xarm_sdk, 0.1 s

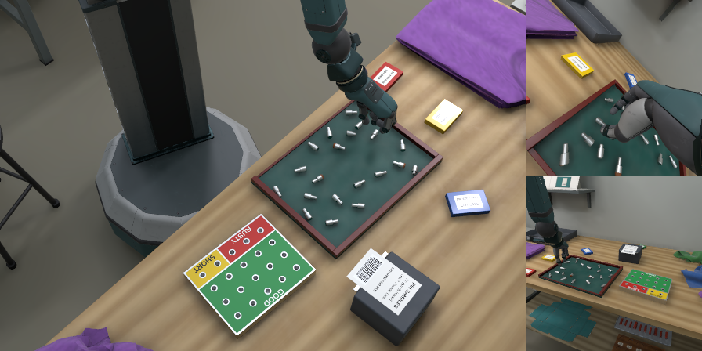R 497 375 55, -5 5 -100, 84 55 -1, 14, tips 15 26 124, 16 68 125, 6 44 75. Camera 1164 -145 1133, -50 19 -84, 38 93 -1
arm.set_servo_cartesian([496.8, 375.1, 55.4, -179.4, -4.1, 123.2])
arm.set_gripper_position(128)
arm.move_thumb(15.2, 26.1, 124.3)
arm.move_index(15.5, 67.5, 125.3)
arm.move_middle(5.9, 43.5, 74.6)

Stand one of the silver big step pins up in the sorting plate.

arm.set_servo_cartesian([492.2, 379.8, 45.0, -179.5, -4.7, 122.9])
arm.set_gripper_position(129)
arm.move_thumb(15.3, 25.9, 124.4)
arm.move_index(15.4, 67.8, 125.3)
arm.move_middle(5.9, 43.4, 74.6)
